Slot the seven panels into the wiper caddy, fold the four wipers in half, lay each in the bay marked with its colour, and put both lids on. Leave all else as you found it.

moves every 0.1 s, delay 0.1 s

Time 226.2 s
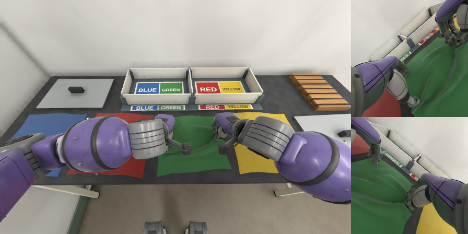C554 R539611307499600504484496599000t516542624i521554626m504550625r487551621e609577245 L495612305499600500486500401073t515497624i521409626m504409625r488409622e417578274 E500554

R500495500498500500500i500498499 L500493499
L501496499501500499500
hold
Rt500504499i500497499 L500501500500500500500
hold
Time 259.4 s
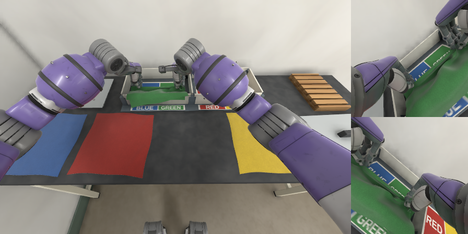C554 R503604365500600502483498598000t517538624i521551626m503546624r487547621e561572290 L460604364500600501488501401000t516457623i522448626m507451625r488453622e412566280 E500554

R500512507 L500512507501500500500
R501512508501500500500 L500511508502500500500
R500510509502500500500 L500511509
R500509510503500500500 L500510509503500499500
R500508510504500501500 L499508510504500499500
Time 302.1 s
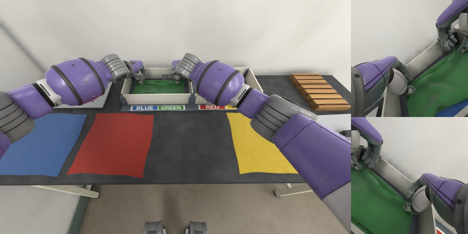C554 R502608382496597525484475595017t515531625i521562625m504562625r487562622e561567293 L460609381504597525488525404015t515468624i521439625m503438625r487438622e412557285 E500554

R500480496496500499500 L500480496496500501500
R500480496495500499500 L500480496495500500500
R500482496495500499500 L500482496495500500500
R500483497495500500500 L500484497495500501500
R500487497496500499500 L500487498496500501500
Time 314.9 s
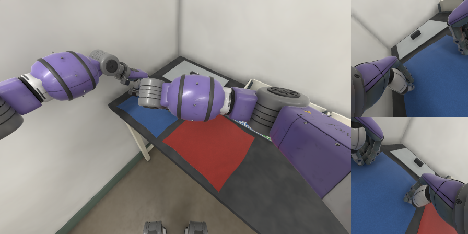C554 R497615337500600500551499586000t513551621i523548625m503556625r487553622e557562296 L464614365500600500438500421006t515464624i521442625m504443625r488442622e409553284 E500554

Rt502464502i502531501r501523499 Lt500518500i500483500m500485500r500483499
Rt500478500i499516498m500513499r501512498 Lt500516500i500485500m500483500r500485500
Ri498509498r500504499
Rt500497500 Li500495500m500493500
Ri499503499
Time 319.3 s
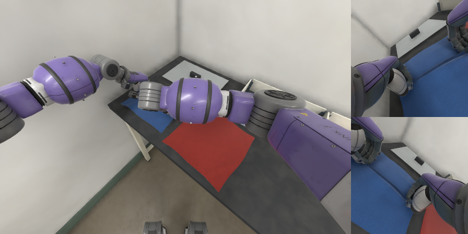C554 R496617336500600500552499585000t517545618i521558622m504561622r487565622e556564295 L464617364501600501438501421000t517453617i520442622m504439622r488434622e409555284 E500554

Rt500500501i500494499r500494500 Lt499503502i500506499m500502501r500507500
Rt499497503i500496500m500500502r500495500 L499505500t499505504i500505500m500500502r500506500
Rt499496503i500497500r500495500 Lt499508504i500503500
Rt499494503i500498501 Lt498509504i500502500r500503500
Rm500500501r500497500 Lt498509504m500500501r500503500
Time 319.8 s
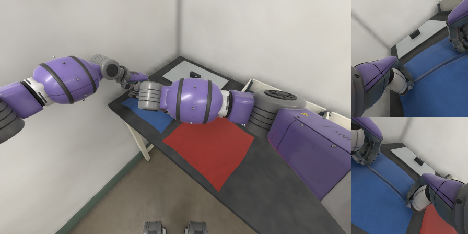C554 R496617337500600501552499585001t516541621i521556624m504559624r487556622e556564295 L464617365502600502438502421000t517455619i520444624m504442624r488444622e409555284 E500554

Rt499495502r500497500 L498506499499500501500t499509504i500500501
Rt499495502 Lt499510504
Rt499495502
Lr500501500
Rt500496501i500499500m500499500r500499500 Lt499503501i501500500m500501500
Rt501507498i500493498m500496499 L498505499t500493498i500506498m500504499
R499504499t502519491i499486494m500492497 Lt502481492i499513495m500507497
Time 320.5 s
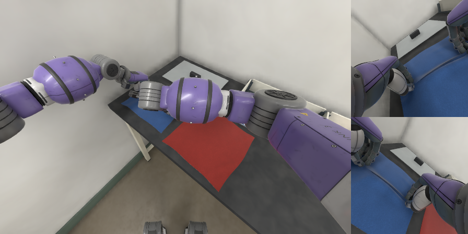C554 R496617337500600501553499585002t516540622i521555625m504559625r487553622e556564295 L464617365501600501438502421003t516461622i521444625m504442625r488447622e409555284 E500554

R499503499t504528485i499480491m501490496 L498504499t503472485i499519491m500510495r500501500
Rt504527485r500499500 Li499519491m501508496
Ri499479490m501494497r500498500 Lt504473485i500520491r500501500
Rt504527485i500478490m500493497 L497503500m501507498r500502500
Rt504528485 Lt503473486
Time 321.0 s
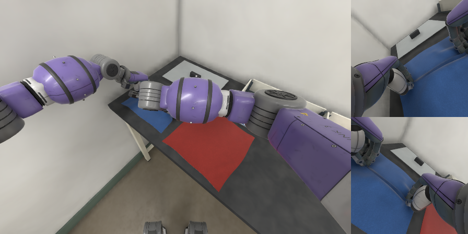C554 R496617337500600501552499585000t515543621i519554625m505553623r487551622e556564295 L464617364501600501438502421000t516458621i520445624m504448623r488448622e409555284 E500554

Rm500493497r500499500 Li497521490m500507497
R499503499i498478490m500493497r500498500 Lt502472485m500507496r500502499
R499503499t504529485 Li497522490m500507497
Ri498477490
Rt504529484i497477489m501493497r500499500 Lr500501500
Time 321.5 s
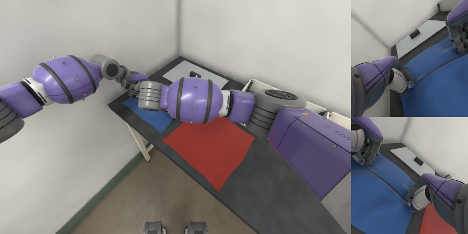C554 R497616337501600501553499585000t516543622i522553625m504551623r487549622e556564295 L464616364501600501438502421000t517455621i522445625m505450623r488451621e409554284 E500554

Rt504530484i497476489r500499500 Li499523489
Rt504530483m501492496 Lt504473485
Ri497476488
R499502499t504531483i497475488 L498503500m500507496
R499500499m501492496 L498501500r500501500
R499497500 L497498500
R499494500 L498494500i499523489
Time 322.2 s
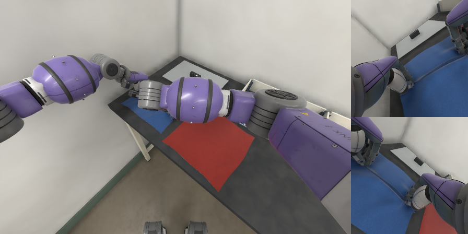C554 R496616337500600501552499585000t516543623i521553626m504550624r487547622e556563295 L464616364501600501438501421000t516455621i520445625m505450623r488452621e409554284 E500554

R500490500 L499492500m500506497
R501489499 L500490501
R500490500 L500489500t504478487
R500491500 L500490500i498522489
R500494500 L499493500
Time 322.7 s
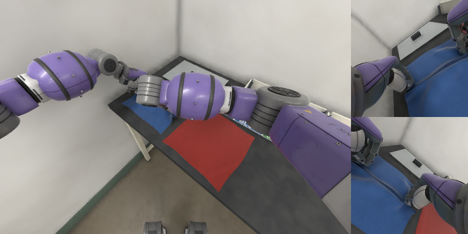C554 R496612336500600500552499585000t516543623i521552626m505550624r487547622e556562296 L464612364501600501438501421000t515450619i521447625m504453622r488453621e408553284 E500554

R500497500 Lm501505498r500496500
L500500500
R500500500 L500500500t504478488i498522490
Lt502486492i498517493m500502499
Lt502490493i499514494m499500500
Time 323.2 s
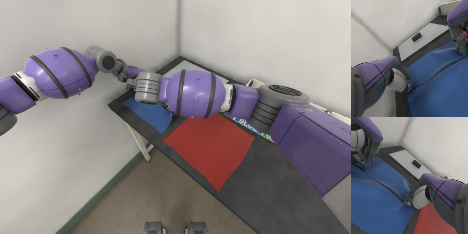C554 R496610336500600500552499585000t516543623i521552626m505550624r487547622e556561296 L463610364501600501438501421000t515451620i521446626m505454622r488449621e408552284 E500554

Lt500501498i501504498m499493502r500494501
Lt499518502i501489501m499484503r500489500
Lt498527504i500481502m498481504r500485500
Lt499524504i500483501m500485502r500490499
Lm500489501r500491500
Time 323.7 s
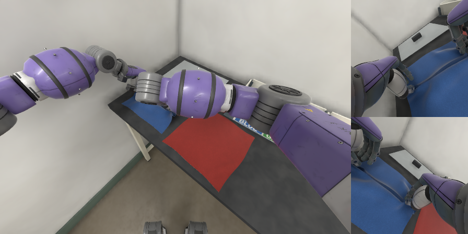C554 R496610336500600500552499585000t516543623i521552626m505550624r487547622e556561296 L463610364501600501438501421021t514471622i522433627m503437625r488436621e408552284 E500554

Lt501504501i499497499m501494500
hold
Lt500499501i499500500
Li500501500r500499500
Lt500499500
Lt501499500i500501499
L500501500
L500502500
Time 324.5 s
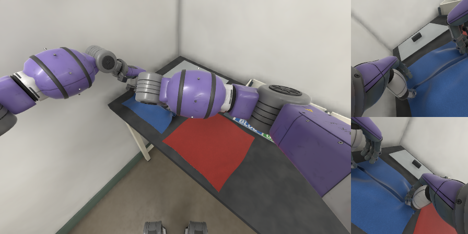C554 R496610336500600500552499585000t516543623i521552626m505550624r487547622e556561296 L463610364501600501438501421034t515477624i522429626m504429626r487429621e408552284 E500554

L499504499
L499507498
L499509498
L499510498
L499509498501500499500
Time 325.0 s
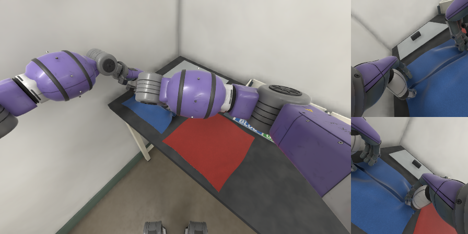C554 R496610336500600500552499585000t516543623i521552626m505550624r487547622e556561296 L463613363501600501438501421033t515477624i521429625m504429626r487429621e408553283 E500554

L499507498
L499504498
L500502499
hold
hold
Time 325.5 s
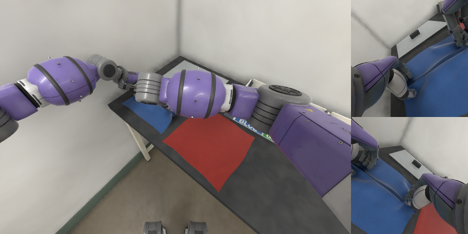C554 R496610336500600500552499585000t516543623i521552626m505550624r487547622e556561296 L463616363502600502438502421033t515477624i521429625m504429626r487429621e407555282 E500554

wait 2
L500501500
L500502500
L500503500
L500503500
hold
L500503500
hold
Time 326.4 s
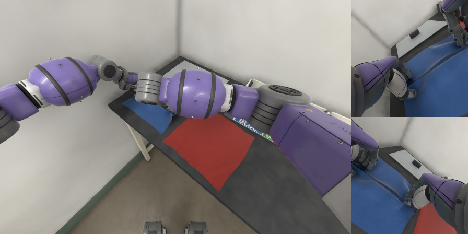C554 R496610336500600500552499585000t516543623i521552626m505550624r487547622e556561296 L463616363502600502438502421033t515477624i521429625m504429626r487429621e407555282 E500554

hold
Lt500497500i500504500m500504500r500504500
Lt500496500i500505500m500505500r500505500
Li500505500m500506500r500505500
L500502500t500495500i500505500m500506500r500505500
Lt500495500i500505500m500506500r500505500
Lt500494500i500505500m500506500r500505500
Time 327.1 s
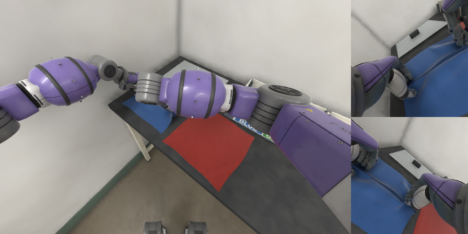C554 R496610336500600500552499585000t516543623i521552626m505550624r487547622e556561296 L463616363501600501438502421027t515477625i521435625m504436626r488435622e407555282 E500554

Lt500498500i500505500m500506500r500505500
Li500505500m500506499r500505500
Li500505500m500506499r500505500
Li500505500m500506500r500505500
Li500506500m500505500r500505500
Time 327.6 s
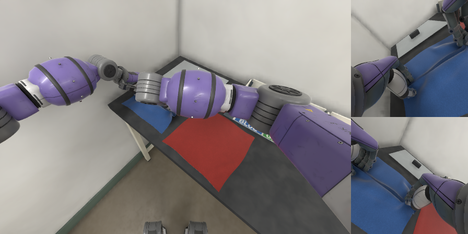C554 R496610336500600500552499585000t516543623i521552626m505550624r487547622e556561296 L463616363501600501438502421018t515477625i521443626m504445625r487443622e407555282 E500554

Li500506500m500505500r500505500
L500502500i500506499m500505500r500505500
Lt500491499i499503499m501501500r500505500
Lt502476494i498510496m501505497r500504500
Lt504463487i498517492m501509495
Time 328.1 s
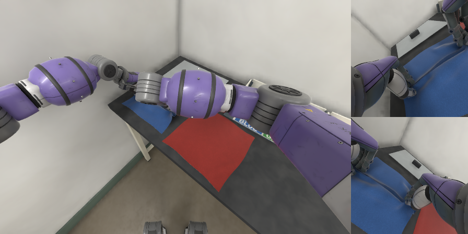C554 R496610336500600500552499585000t516543623i521552626m505550624r487547622e556561296 L463616363501600501438502421010t515476625i521451625m504452626r487451622e407555282 E500554

L500502500t505462482i498521489m501511494
Lt503464483
Li498523488m502511494
L499503500t503464483
Lt503464482
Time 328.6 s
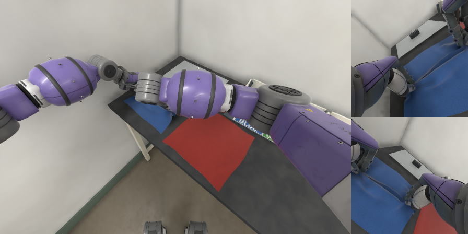C554 R496610336500600500552499585000t516543623i521552626m505550624r487547622e556561296 L463616363502600502438502421000t517466624i521451625m504453625r487453622e407555282 E500554

hold
L500503500t503463482
hold
hold
hold
L500502500
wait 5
R500499500 L500501500
R500498500 L500499500
R500497501 L500495501
R500496501 L500491501i497524487
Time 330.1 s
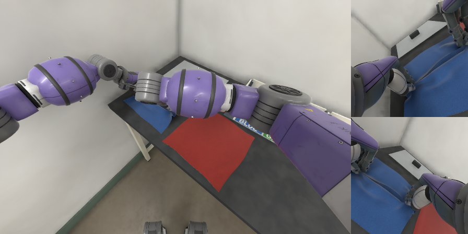C554 R496609336500600500552499585000t516543623i521552626m505550624r487547622e556561296 L463616362502600501438502421000t517465624i521450625m504454625r487453622e407555282 E500554

R500494500 L500488501
R500493500 L500487501
R500494500 L500487501
R500494500 L501487501
R499495500 L501488500
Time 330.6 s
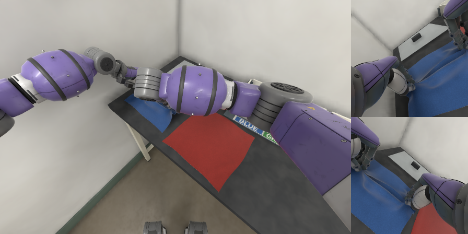C554 R496607336500600500552499585000t516543623i521552626m505550624r487547622e556560297 L463610363502600502438502421000t517465624i521450625m504454625r487453622e406552282 E500554

R499495500 L500489500
R500496500 L500492501
R500497500 L500494501
hold
hold
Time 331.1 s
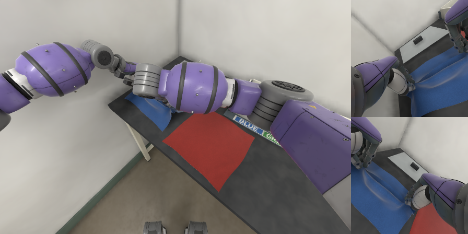C554 R496604336500600500552499585000t516543623i521552626m505550624r487547622e556559297 L463605363502600502438502421000t517465624i521450625m504454625r487453622e406551283 E500554

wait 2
R500497500e501495502 L500497500
R500494500e501490504 L500494500
R500489500501500500500e501484506 L500489500
R500486500501500499500e501480506 L500486500501500500500
R500482500501500499500e500476507 L500481500
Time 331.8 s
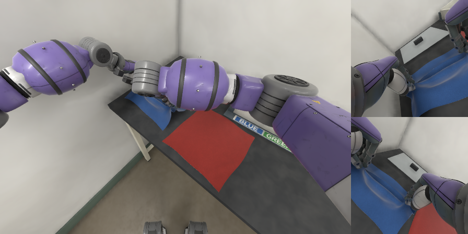C554 R496602336500600501552499585000t516543623i521552626m505550624r487547622e557555298 L463603363502600501438502421000t517465624i521450625m504454625r487453622e406549283 E500554

R500478500501500499500e500474507 L500478500
R500476500501500499500e501473506 L500476500501500499500
R501474500502499499500e502472505 L501474500
R502476500502499499500e502471504 L501475500501500499500
R503475501502499499500e503470503 L503474501501500499500
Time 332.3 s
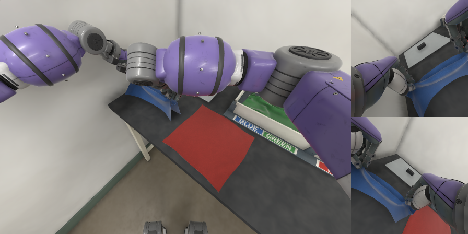C554 R496591337502600504552496585000t516543623i521552626m505550624r487547622e557542302 L463592363502600503439504421000t517465624i521450625m504454625r487453622e404545283 E500554

R504475502502499499500e503469502 L505475502502499498500
R506476502502498498500e504470501 L506476502502498498500
R507476502502498498500e507468499 L506476502502498498500
R507477502502498498500e505471498 L507476503502498499500
R506480503t504531482e503472497 L507480503502498499500
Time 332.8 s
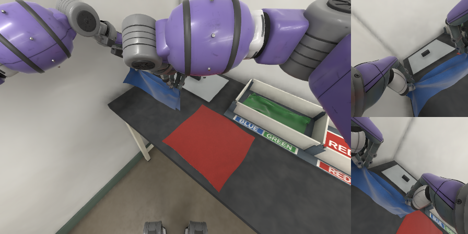C554 R499578337504600508549491587000t516543623i521552626m505550624r487547622e559526302 L466578364505600506440508420000t517465624i521450625m504454625r487453622e404540283 E500554

R505485502501499499500e502475497 L505486502502499499500
R503488502e502479496 L503488501502499499500e500493501
R502493500501499499500e501486497 L502493500
L501493501
R501500500
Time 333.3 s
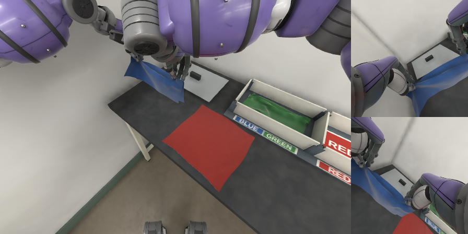C554 R501571339506599510547488587000t516543623i521552626m505550624r487547622e560515301 L468571365506599510442512419000t517465624i521450625m504454625r487453622e404537284 E500554

hold
hold
hold
hold
hold
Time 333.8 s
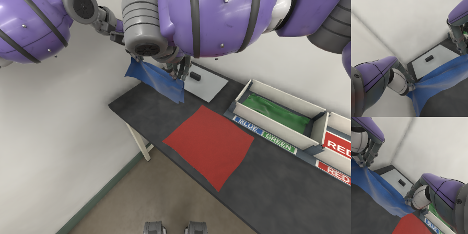C554 R501571339506599510547488587000t516543623i521552626m505550624r487547622e560515301 L468571365506599510442512419000t517465624i521450625m504454625r487453622e404537284 E500554

hold
hold
hold
hold
hold
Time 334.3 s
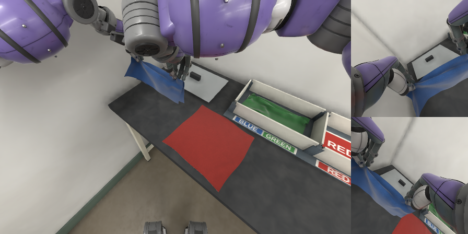C554 R501571339506599510547488587000t516543623i521552626m505550624r487547622e560515301 L468571365506599510442512419000t517465624i521450625m504454625r487453622e404537284 E500554

hold
hold
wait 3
B500500498
B500501491
B500501479
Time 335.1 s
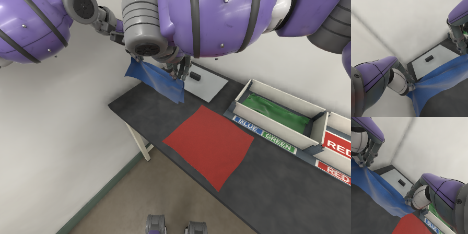C554 R501571339506599510547488587000t516543623i521552626m505550624r487547622e560515301 L468571365506599510442512419000t517465624i521450625m504454625r487453622e404537284 E500554

B501502466
B501503454
Rm500492496 B502504443
B502504434
B502505428
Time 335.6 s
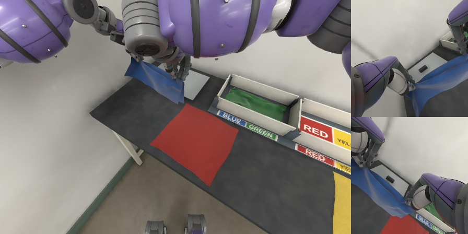C554 R501571339506599510547488587000t516543623i521552626m504550624r487547622e560515301 L468571365506599510442512419000t517465624i521450625m504454625r487453622e404537284 E500554

Ri497475488 B502505421
B502505418
Rt504532482 B502505417
Rm502492496 B502505420
L500500500 B502505424
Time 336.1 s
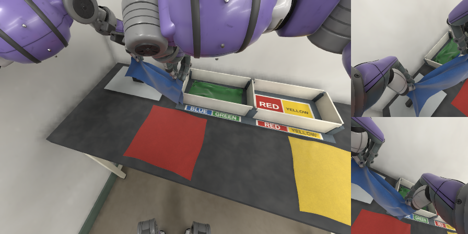C554 R501571339506599510547488587000t516544623i522552626m503549624r487547622e558515302 L468571365506599510442511419000t517465624i521450626m504454625r487453622e402537281 E500554

B502505430
B501504437
B501503446
B501503457
B501502468
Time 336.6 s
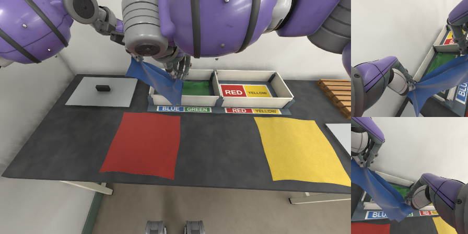C554 R501571339506599510547488587000t517544623i522552626m506549624r487547622e559515302 L468571366506599510442511419000t517465624i521450626m504454625r487453622e403537283 E500554

B500501481
hold
hold
hold
hold
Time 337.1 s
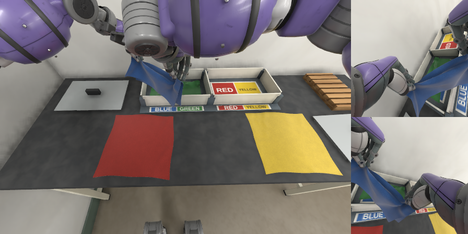C554 R501571339506599510547488587000t517544623i522552626m506549624r487547622e560515301 L468571366506599510442511419000t517465624i521450626m504454625r487453622e404537285 E500554

hold
hold
hold
hold
hold
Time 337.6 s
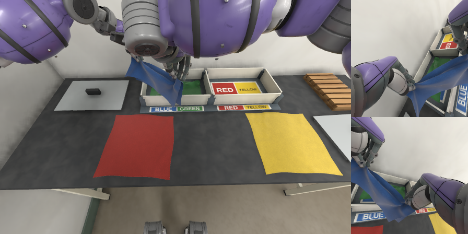C554 R501571339506599510547488587000t517544623i522552626m506549624r487547622e560515301 L468571365506599510442512419000t517465624i521450626m504454625r487453622e404537284 E500554

hold
hold
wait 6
R501500501500499500500 L501500500500499500500
R503500503500498500500 L501500500500498500500
R506500505499496500500 L502500499500497500500
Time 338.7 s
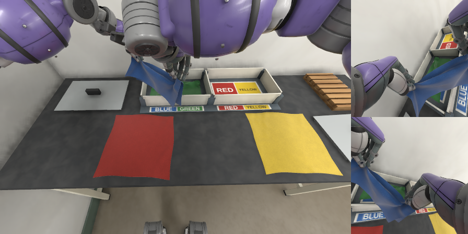C554 R501571339506599510547488588000t517544623i522552626m506549624r487547622e561515301 L468571366506599510443512419000t517465624i521450626m504454625r487453622e404537285 E500554

R508500506499495501500 L503500499500496500500
R510500508499493501500 L504500499500494500500
R512500510499492501500 L505500499500492500500
R513500512499491501500 L505500499500491500500
R512500512499490501500 L505500498500492500500
